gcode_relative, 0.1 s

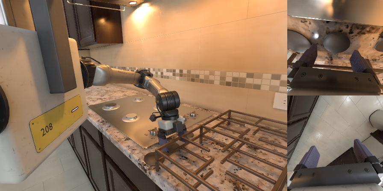R 323 -501 1180, 0 0 -100, 0 -100 0, 94. L 395 197 939, 10 -14 -99, 82 58 0, 90. Base. Camera 324 -352 1289, -7 96 -26, 100 6 -6

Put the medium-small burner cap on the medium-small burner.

T2 G91 G1 X-0.4 Y-0.1 Z-3.9 A0.0 B0.0 C0.0 S84.0
